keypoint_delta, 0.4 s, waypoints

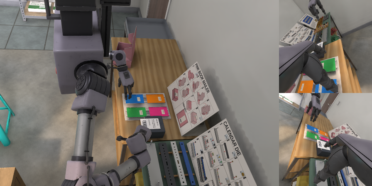R 138 1038 632, 5 99 13, 34 -14 93, 65, tips 15 -8 124, 25 100 126, 5 43 74, -11 40 66, -27 38 59. L 52 1087 992, 3 100 -5, -50 5 87, 96, tips 15 12 123, 26 -104 125, 5 -105 126, -11 -40 66, -27 -38 60. Base. Camera 2039, 10 73 67, 99 -14 0

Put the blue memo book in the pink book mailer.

R500500500501499504498501496t500500500i500500500m500500500r500500500l500500500 L528523522511498509484501496t500499501i500501500m500500499r500500500l500500499 B500500500
